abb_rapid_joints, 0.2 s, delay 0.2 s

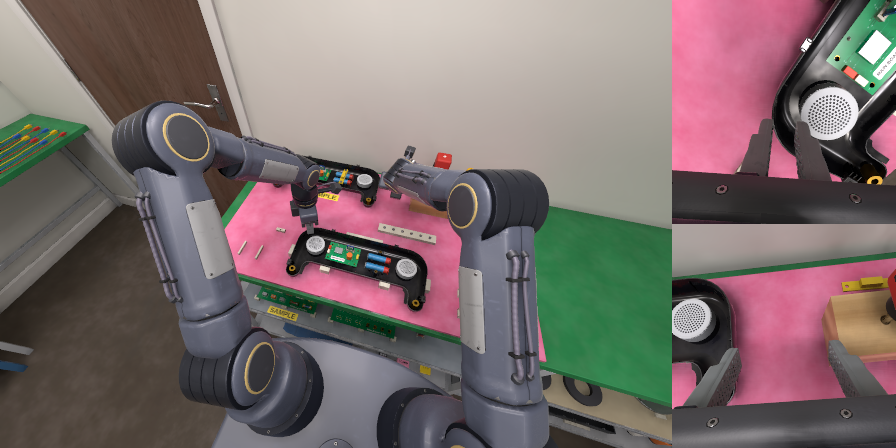R joints -30 62 -14 71 -51 26 63, 690 0 112, 64 -2 -77, -2 -100 1, 80. L joints 8 36 7 100 -34 48 -40, 477 237 78, 0 0 -100, -88 -48 0, 20. Torso joints 530. Base. Camera 45 23 716, 58 17 -80, 29 -96 0
T_ROB_R: MoveAbsJ [-30.5,61.9,-14.3,71.4,-51.0,26.3,63.4], vmax, fine, tool0;
T_ROB_R: g_MoveTo 79.6;
T_ROB_L: MoveAbsJ [8.0,35.7,7.4,100.3,-33.6,48.4,-39.9], vmax, fine, tool0;
T_ROB_L: g_MoveTo 19.7;
Set_torso [529.7];
Set_base [0.0,0.0,0.0];

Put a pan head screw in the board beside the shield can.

T_ROB_R: MoveAbsJ [-26.1,73.2,-15.3,57.1,-52.8,22.0,62.6], vmax, fine, tool0;
